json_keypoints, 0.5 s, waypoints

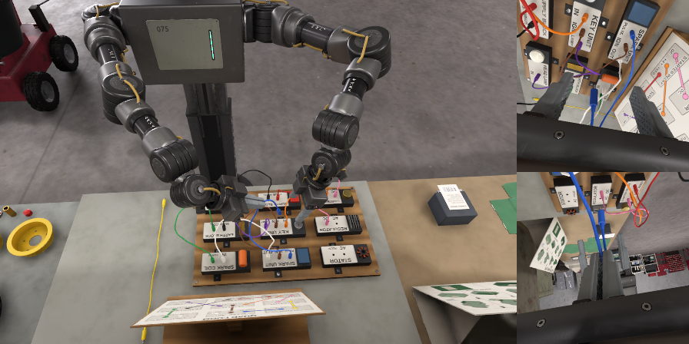R 613 206 324, -21 76 -62, -96 -27 0, 3. L 592 315 267, 3 -31 -95, 99 10 0, 70. Base. Camera 1059 180 1032, -61 3 -79, 5 100 0
{"right": {"points": [638.0, 114.6, 398.1, 623.9, 208.7, 324.2, 601.9, 202.6, 324.1]}, "left": {"points": [588.7, 351.5, 380.7, 637.1, 319.4, 266.5, 547.5, 310.1, 266.6]}, "base": [0.0, 0.0, 0.000]}

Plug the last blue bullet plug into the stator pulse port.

{"right": {"points": [638.0, 114.5, 398.2, 622.5, 208.3, 324.2, 603.2, 203.0, 324.2]}, "left": {"points": [588.3, 319.9, 370.7, 623.9, 288.6, 255.9, 560.1, 282.5, 255.7]}}
